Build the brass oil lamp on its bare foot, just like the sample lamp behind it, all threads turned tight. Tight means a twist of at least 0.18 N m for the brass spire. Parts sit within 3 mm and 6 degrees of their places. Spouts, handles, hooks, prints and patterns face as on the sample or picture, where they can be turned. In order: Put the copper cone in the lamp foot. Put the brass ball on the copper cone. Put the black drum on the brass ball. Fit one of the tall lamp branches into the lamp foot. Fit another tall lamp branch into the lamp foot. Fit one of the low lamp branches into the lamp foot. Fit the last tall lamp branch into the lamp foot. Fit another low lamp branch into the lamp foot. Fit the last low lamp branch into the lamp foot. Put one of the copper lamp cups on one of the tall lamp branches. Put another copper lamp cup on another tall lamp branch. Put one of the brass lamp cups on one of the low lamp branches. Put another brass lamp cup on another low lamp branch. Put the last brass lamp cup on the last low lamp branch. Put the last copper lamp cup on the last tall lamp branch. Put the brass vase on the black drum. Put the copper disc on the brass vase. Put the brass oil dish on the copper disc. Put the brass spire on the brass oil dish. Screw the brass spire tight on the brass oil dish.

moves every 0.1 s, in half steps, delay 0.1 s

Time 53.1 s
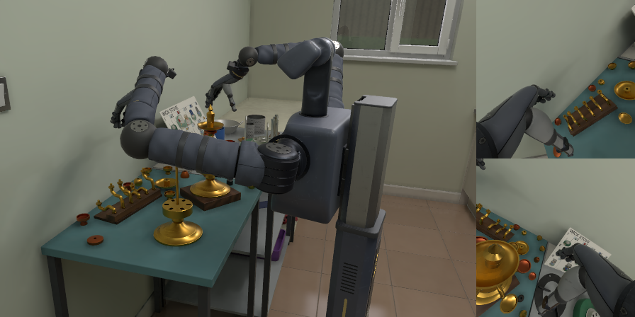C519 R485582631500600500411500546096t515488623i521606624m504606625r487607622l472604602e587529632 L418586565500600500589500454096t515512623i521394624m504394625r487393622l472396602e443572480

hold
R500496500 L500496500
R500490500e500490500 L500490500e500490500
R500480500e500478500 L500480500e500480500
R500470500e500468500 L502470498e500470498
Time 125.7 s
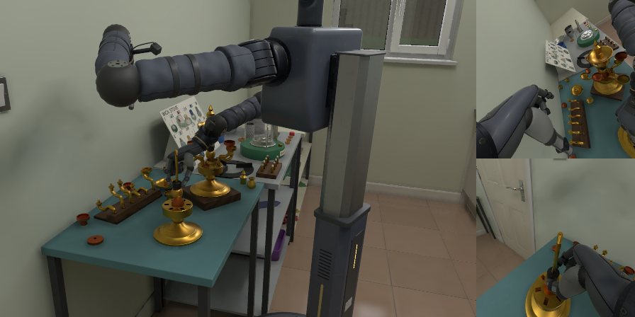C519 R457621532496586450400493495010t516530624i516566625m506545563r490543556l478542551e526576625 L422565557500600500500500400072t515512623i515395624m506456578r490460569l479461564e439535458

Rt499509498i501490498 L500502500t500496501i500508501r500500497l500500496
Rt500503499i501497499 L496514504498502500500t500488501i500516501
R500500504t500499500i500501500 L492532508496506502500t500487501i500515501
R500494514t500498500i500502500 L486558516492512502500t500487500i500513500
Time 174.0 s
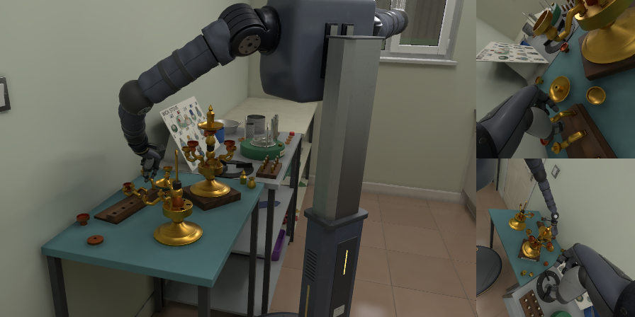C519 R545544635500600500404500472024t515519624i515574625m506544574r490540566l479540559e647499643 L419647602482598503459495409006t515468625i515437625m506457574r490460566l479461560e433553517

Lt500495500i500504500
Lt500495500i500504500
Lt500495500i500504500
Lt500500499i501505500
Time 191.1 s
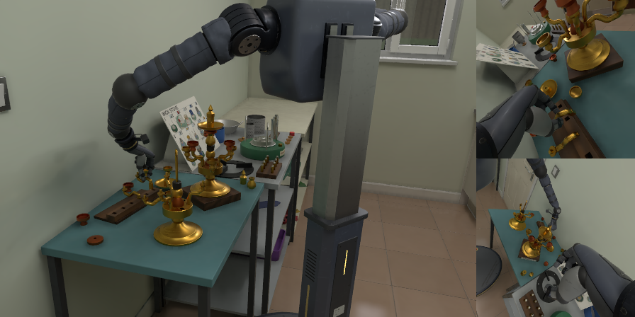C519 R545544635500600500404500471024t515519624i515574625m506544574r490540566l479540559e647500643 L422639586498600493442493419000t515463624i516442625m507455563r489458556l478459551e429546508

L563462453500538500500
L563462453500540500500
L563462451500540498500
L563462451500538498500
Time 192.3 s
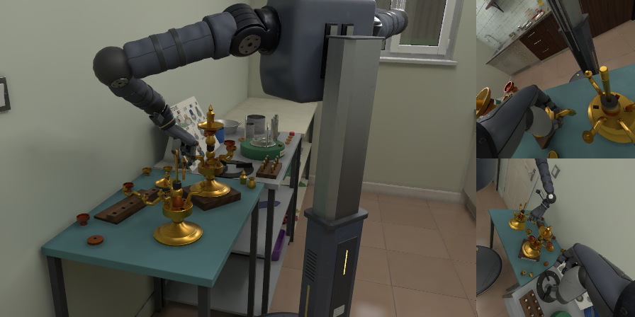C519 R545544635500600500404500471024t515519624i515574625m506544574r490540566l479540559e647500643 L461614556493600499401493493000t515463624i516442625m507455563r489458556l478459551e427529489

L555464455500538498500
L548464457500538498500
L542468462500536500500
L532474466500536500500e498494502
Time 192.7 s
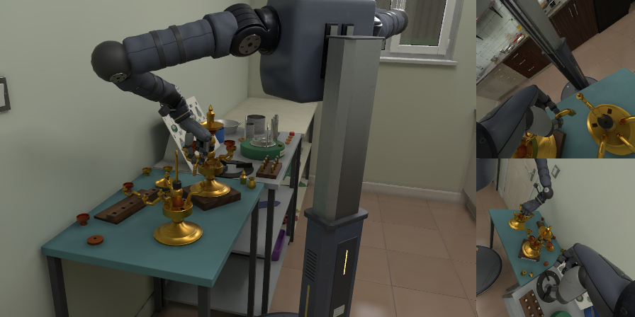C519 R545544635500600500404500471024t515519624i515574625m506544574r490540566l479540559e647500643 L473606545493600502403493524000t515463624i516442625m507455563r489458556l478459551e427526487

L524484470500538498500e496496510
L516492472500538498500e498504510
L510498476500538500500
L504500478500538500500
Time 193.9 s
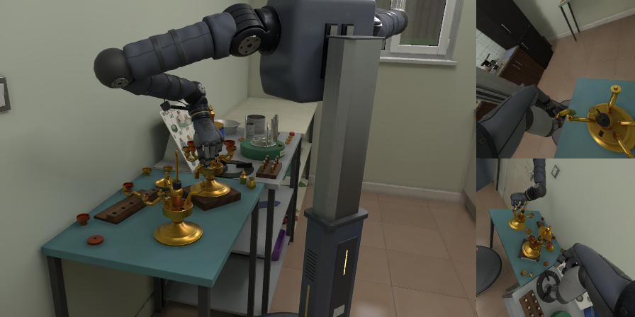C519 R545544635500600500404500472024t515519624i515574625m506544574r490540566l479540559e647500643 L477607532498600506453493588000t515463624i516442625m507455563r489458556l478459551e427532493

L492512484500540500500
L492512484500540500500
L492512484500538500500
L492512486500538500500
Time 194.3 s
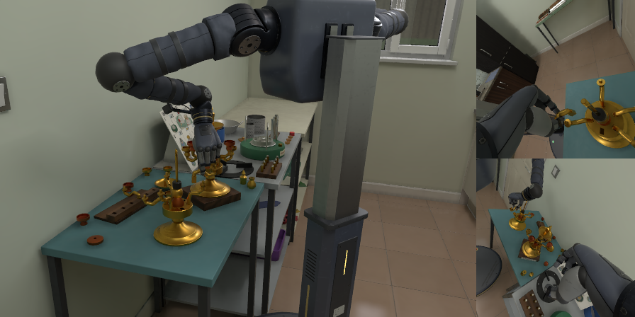C519 R545544635500600500404500472024t515519624i515574625m506544574r490540566l479540559e647500643 L475610528501600507483493598000t515463624i516442625m507455563r489458556l478459551e427535494

L492514486500538500500
L492514486500538500500
L490514484500538500500
L490514484500538500500
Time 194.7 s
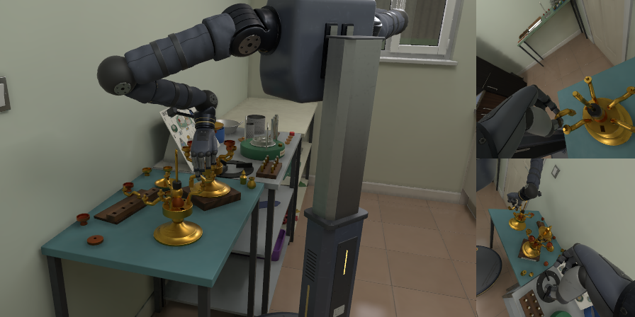C519 R545544635500600500404500472024t515519624i515574625m506544574r490540566l479540559e647500643 L473613525503600507512493599000t515463624i516442625m507455563r489458556l478459551e428536494

L488514486500538500500
L490516486500540500500
L490516486500540500500
L490516486500538500500
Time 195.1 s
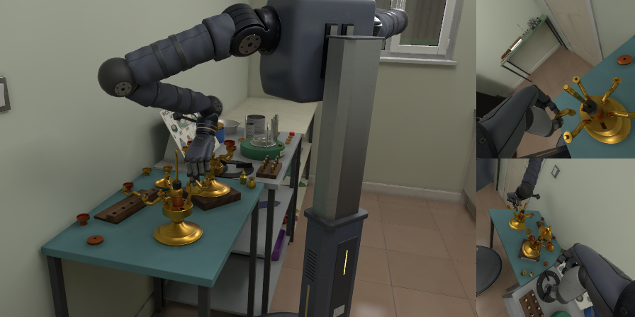C519 R545544635500600500404500472024t515519624i515574625m506544574r490540566l479540559e647500643 L471617522505600506540493591000t515463624i516442625m507455563r489458556l478459551e428537494

L488514486500538500500
L488516488500538500500e500496500
L488516488500538500500
L488516488500538500500
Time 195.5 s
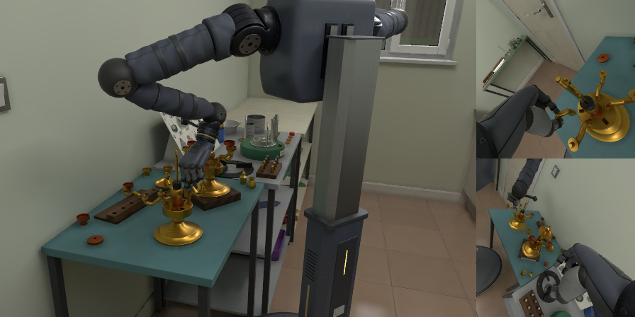C519 R545544635500600500404500472024t515519624i515574625m506544574r490540566l479540559e647499643 L469620519507600504562493578000t515463624i516442625m507455563r489458556l478459551e428537493

L488516486500538502500e494492506
L488518490500534500500e486486532
L486520500500528500500e481486546
L486520506498520500500e488494544
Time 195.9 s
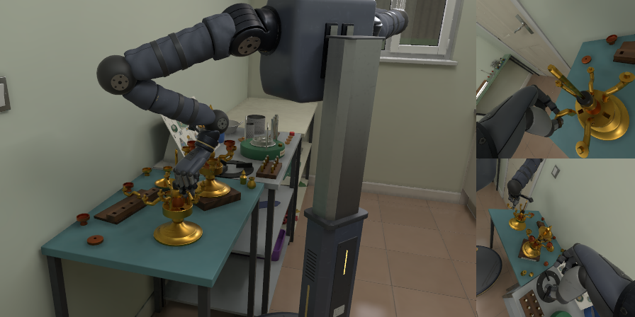C519 R545544635500600500404500472024t515519624i515574625m506544574r490540566l479540559e647499643 L466624517507600502582493557000t515463624i516442625m507455563r489458556l478459551e426534498

L488520512e492500532
L490514512e498502520
hold
L500500500
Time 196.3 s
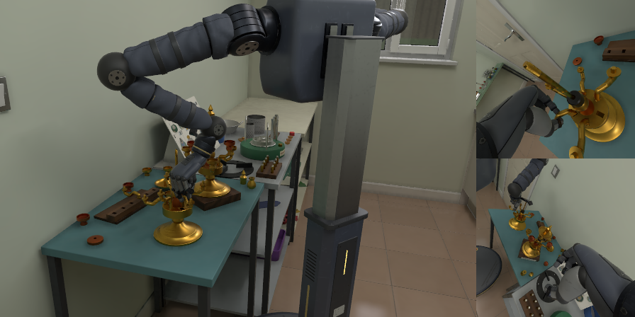C519 R545544635500600500404500472024t515519624i515574625m506544574r490540566l479540559e647499643 L464627519508600501584493554000t515463624i516442625m507455563r489458556l478459551e425534502

hold
hold
L502502500500500504500
L504504500498498508500
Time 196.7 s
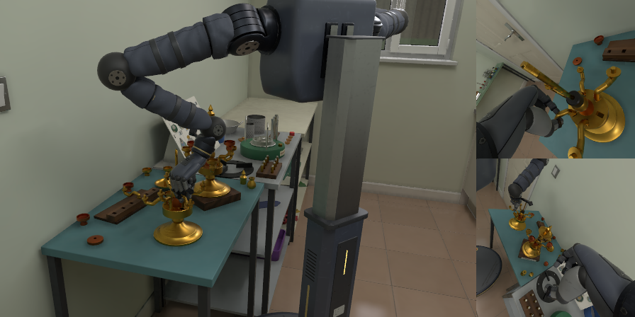C519 R545544635500600500404500472024t515519624i515574625m506544574r490540566l479540559e647499643 L464628519506600501584494554000t515463624i516442625m507455563r489458556l478459551e425535503

L504504500
L502504500
L500504498
L500506498
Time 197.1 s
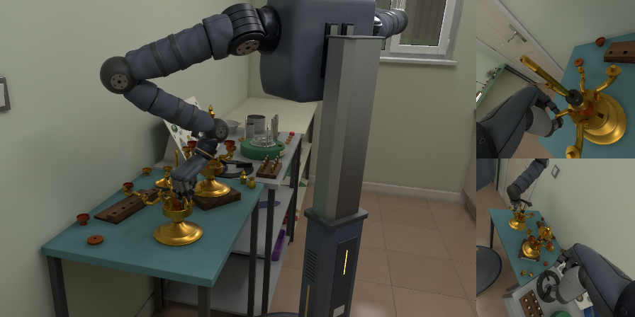C519 R545544635500600500404500472024t515519624i515574625m506544574r490540566l479540559e647499643 L464629519504600500583497555000t515463624i516442625m507455563r489458556l478459551e426537505

L500506500
L500506500
L500504500
hold
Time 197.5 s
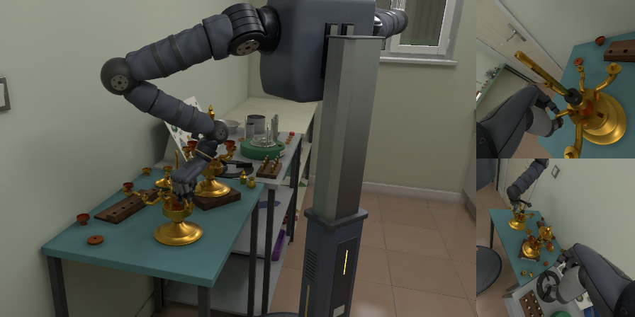C519 R545544635500600500404500472024t515519624i515574625m506544574r490540566l479540559e647499643 L464630519504600500583497555000t515463624i516442625m507455563r489458556l478459551e426538505

hold
hold
L500506500
L500514500
L500516500
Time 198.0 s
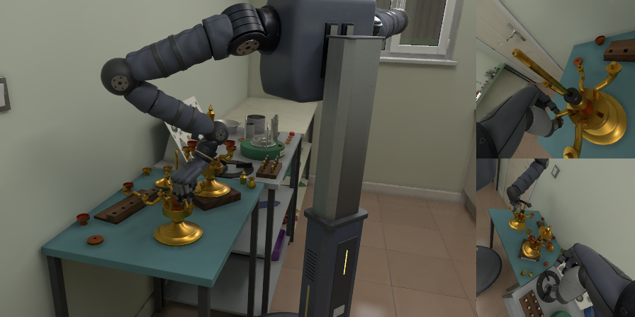C519 R545544635500600500404500472024t515519624i515574625m506544574r490540566l479540559e647499643 L464631519504600500583497555000t515463624i516442625m507455563r489458556l478459551e426539506

L502516500t502490497i502511496
Lt501497499i501504499
Lt500501500i500499500
Lt500502500i500498500
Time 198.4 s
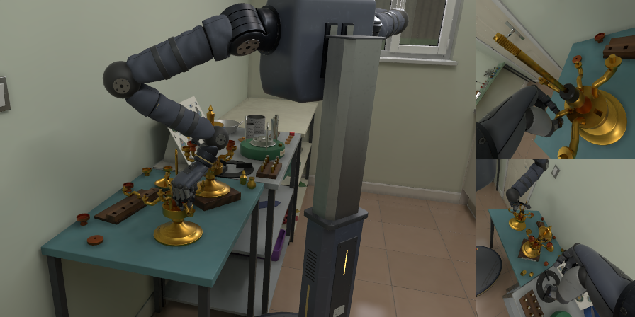C519 R545544635500600500404500472024t515519624i515574625m506544574r490540566l479540559e647499643 L464634519504600500583497555001t515465624i516441625m507455563r489458556l478459551e427540507

Lt499503500i499497500
Lt500504500i499496500
Lm500500501r500500501l500500501
Lt500503500m500501505r500500502l500500503
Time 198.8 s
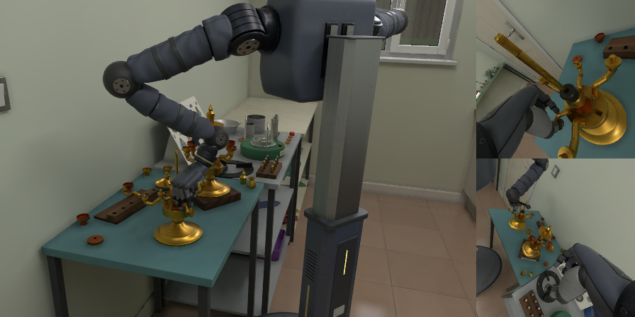C519 R545544635500600500404500472024t515519624i515574625m506544574r490540566l479540559e647499643 L465634519504600500583497555008t515469624i515437625m507455563r489458557l478459551e427540507

Lm500501504r500502506l500501503
Lm499501507r500501504l501502505
L500498500m499500504l501501503
L502488496m500499504r500500502l500500503
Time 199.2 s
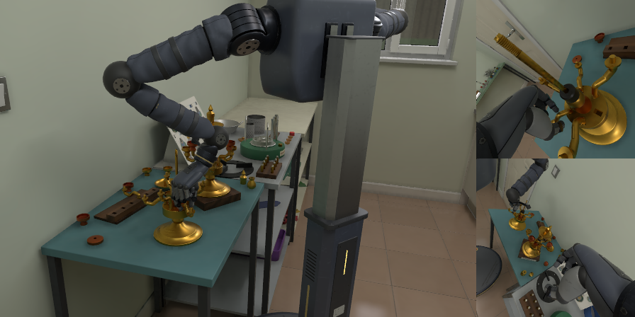C519 R545544635500600500404500472024t515519624i515574625m506544574r490540566l479540559e647499643 L464634519504600500583497555009t515471624i515436625m506457570r490459562l478460556e427540507

L504476494500498500500m500500502l500500502
L508468500500488500500m500500502r500500502
L510464506500476500500m500500502r500500502l501500501
L510464510500466500500m500500502l501500501
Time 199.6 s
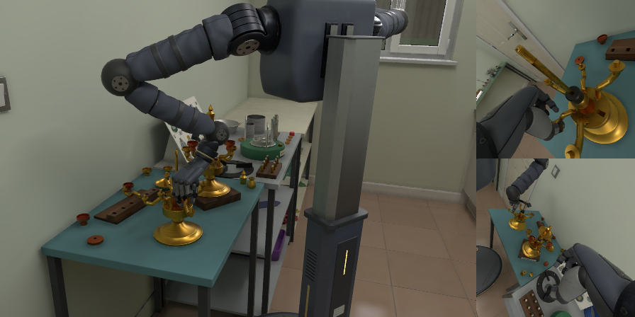C519 R545544635500600500404500472024t515519624i515574625m506544574r490540566l479540559e647499643 L466628518504600500580497560010t515471624i515436625m506456572r490459564l478460558e426538505

L510466514500462502500r500500502
L510466516500462502500l500501501
L508468516500462500500r500501501
L506472516502462500500
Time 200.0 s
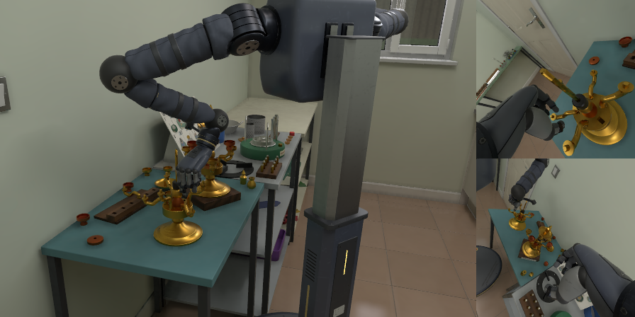C519 R545544635500600500404500472024t515519624i515574625m506544574r490540566l479540559e647499643 L468621522503600501561497579009t515471624i515436625m507457574r490459566l478461559e425536505

L504474516502462500500
L504476516500462500500
L502478518500462500500
L498480518500462500500
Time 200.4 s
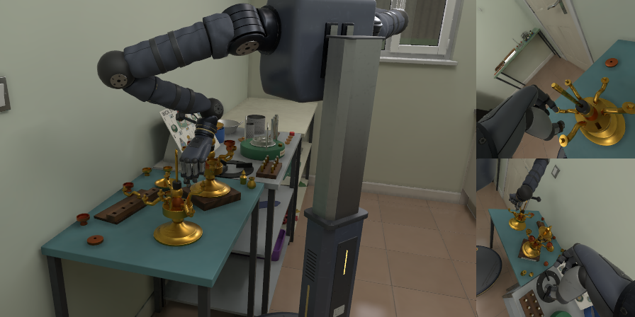C519 R545544635500600500404500472024t515519624i515574625m506544574r490540566l479540559e647499643 L469615526502600503532497595009t515471624i515436625m507457574r490460566l478461560e424533504

L498480518500460500500
L496482518500460500500
L494486518502462500500
L494488520502462500500
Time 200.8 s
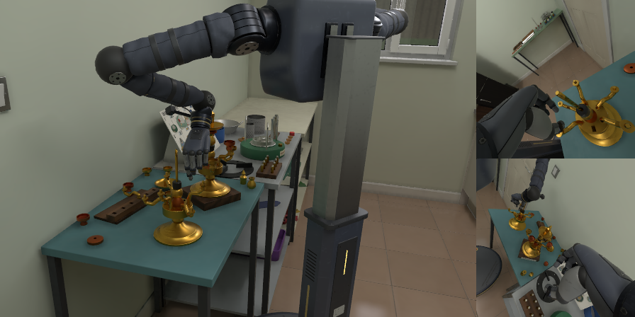C519 R545544635500600500404500472024t515519624i515574625m506544574r490540566l479540559e647499643 L468611529501600503507497600009t515471624i515436625m507457574r490460566l478461560e424530502

L492488520500462500500
L490490522500462500500
L488492522500462502500
L488494522500462502500
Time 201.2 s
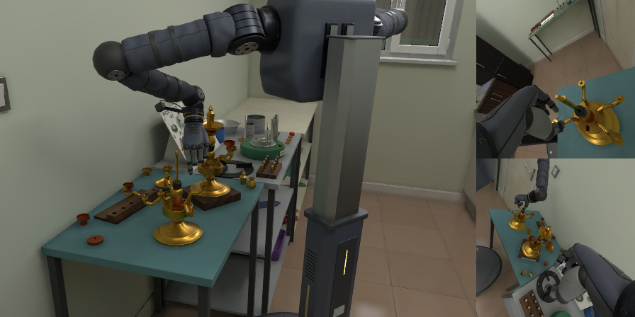C519 R545544635500600500404500472024t515519624i515574625m506544574r490540566l479540559e647499643 L466609534499600504475496597009t515471624i515436625m507457574r490460566l478461560e424527500

L486496522500462500500
L484498522500462500500
L484500522500462500500
L484500522502462500500
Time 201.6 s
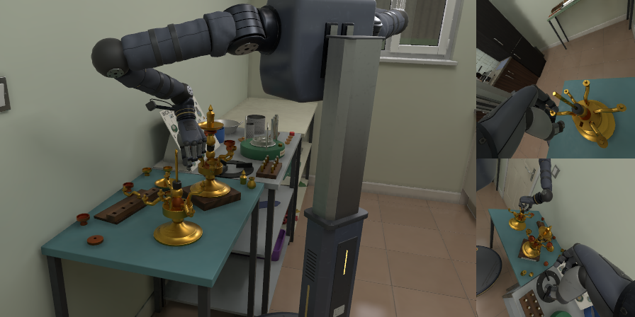C519 R545544635500600500404500472024t515519624i515574625m506544574r490540566l479540559e647499643 L462608539498600503448496586009t515471624i515436625m507457574r490460566l478461560e424526498

L482502522500462500500
L480504524500462502500
L480504524500462502500
L478506524500462500500e498490496
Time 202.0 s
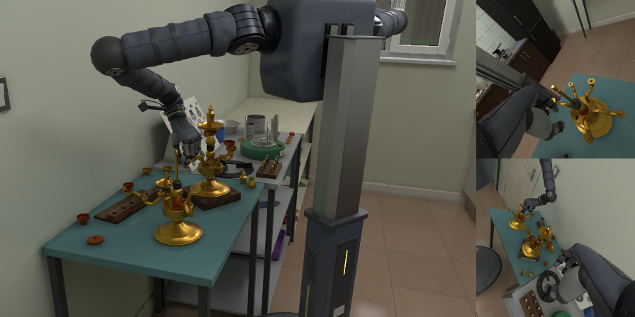C519 R545544635500600500404500472024t515519624i515574625m506544574r490540566l479540559e647499643 L458609543496600502429496570009t515471624i515436625m507457574r490460566l478461560e424525497

L476508524500462500500
L474508526500462502500
L474510526500462500500
L474512526500462500500
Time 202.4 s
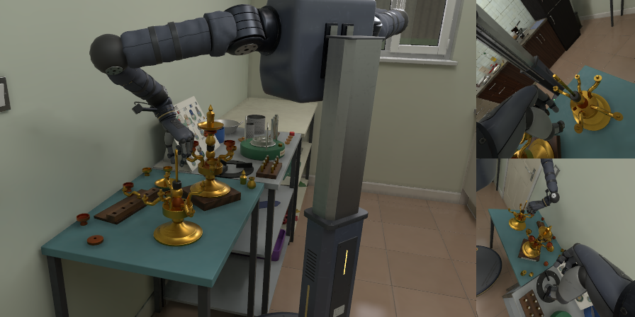C519 R545544635500600500404500472024t515519624i515574625m506544574r490540566l479540559e647500643 L453610549495600500412496547009t515471624i515436625m507457574r490460566l478461560e424524496

L474514526500462500500
L472514526500462502500
L470514526500462502500
L470516526502464500500
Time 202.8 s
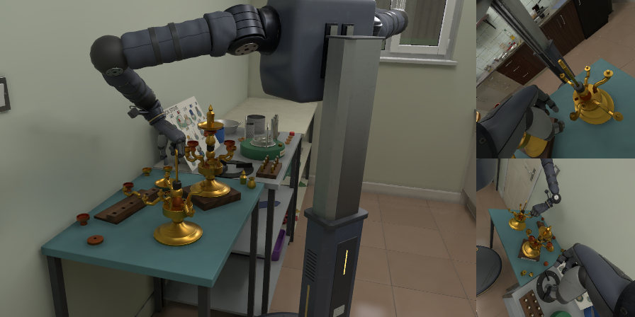C519 R545544635500600500404500472024t515519624i515574625m506544574r490540566l479540559e647500643 L447613554495600499402495520009t515471624i515436625m507457574r490460566l478461560e424525497

L470518526502464500500
L468518526500464500500
L466520526500462500500
L466522528500462502500
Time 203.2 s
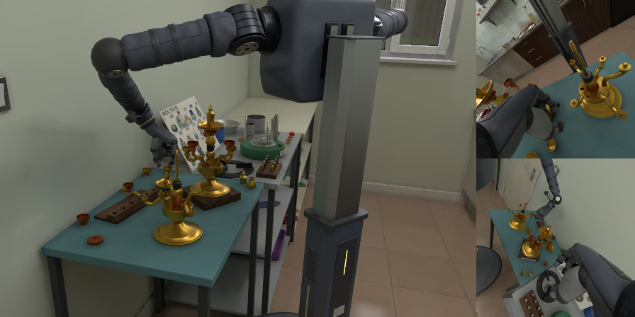C519 R545544635500600500404500472024t515519624i515574625m506544574r490540566l479540559e647500643 L440617560496600497400496493009t515471624i515436625m507457574r490460566l478461560e424527498

L466522528500464502500
L466522528500464500500e498506516
L464524528500462500500
L460526530500462502500
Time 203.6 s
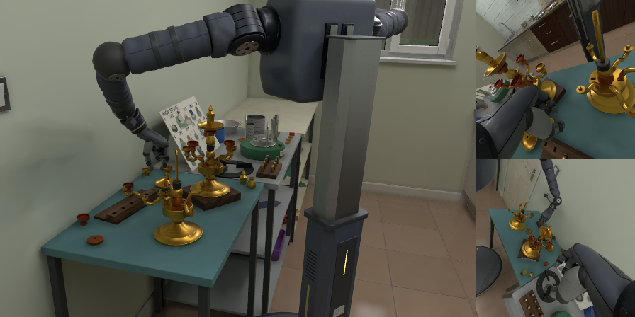C519 R545544635500600500404500472024t515519624i515574625m506544574r490540566l479540559e647499643 L432623567497600496408495462009t515471624i515436625m507457574r490460566l478461560e424529501

L460528530500464500500
L460528528500464500500
L460528528500462500500
L460528530500462502500
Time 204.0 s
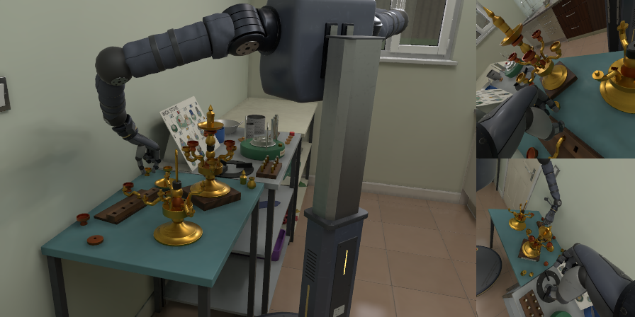C519 R545544635500600500404500472024t515519624i515574625m506544574r490540566l479540559e647499643 L423629573499600494422495438009t515471624i515436625m507457574r490460566l478461560e424533504

L460530530500462502500
L458532530500462500500
L456534528500464500500
L458538530500466502500
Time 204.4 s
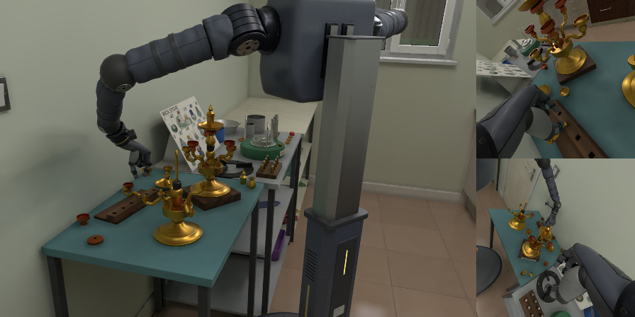C519 R545544635500600500404500472024t515519624i515574625m506544574r490540566l479540559e647499643 L415635578500600494439495421009t515471624i515436625m507457574r490460566l478461560e426539510

L464544524500470502500
L476542516500480500500
L490536508500490500500
L498520502
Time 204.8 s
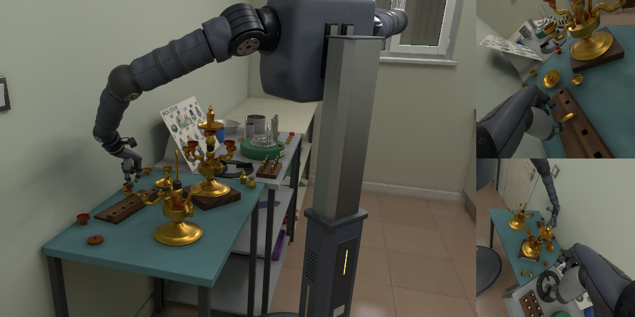C519 R545544635500600500404500472024t515519624i515574625m506544574r490540566l479540559e647499643 L408644583502600493455495411009t515471624i515436625m507457574r490460566l478461560e428546516

L500506500e500498504
Le498494502
hold
L500502500
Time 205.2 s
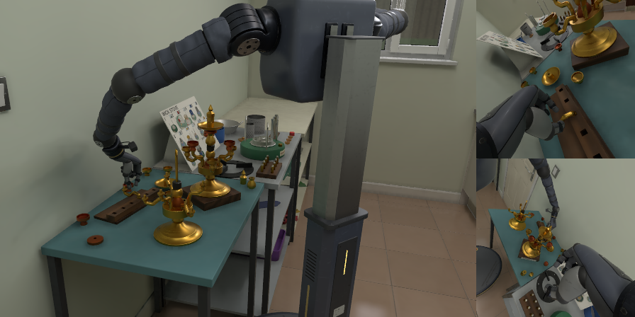C519 R545544635500600500404500472024t515519624i515574625m506544574r490540566l479540559e647499643 L408645583501600493456495410009t515471624i515436625m507457574r490460566l478461560e428546517

L500510502500498502500
L500518504498494502500
L500524502
L500526500
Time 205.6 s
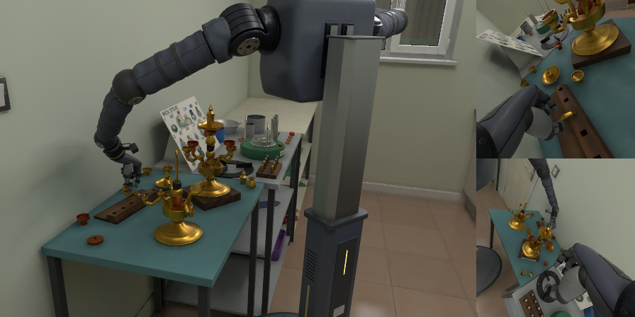C519 R545544635500600500404500472024t515519624i515574625m506544574r490540566l479540559e647499643 L408648583500600493458493409009t515471624i515436625m507457574r490460566l478461560e430548518

L502524500500498500500
L500518500
L500510500
hold
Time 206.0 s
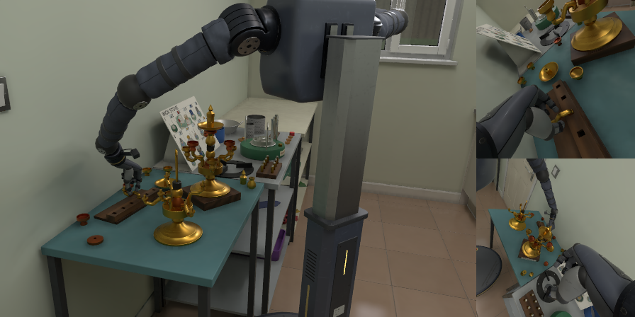C519 R545544635500600500404500472024t515519624i515574625m506544574r490540566l479540559e647499643 L408653583501600493459493409009t515471624i515436625m507457574r490460566l478461560e431551521

hold
Lt500496500i500504500
Lt500495500i501505500
Lt500495500i501505500
Lt500495500i501506500
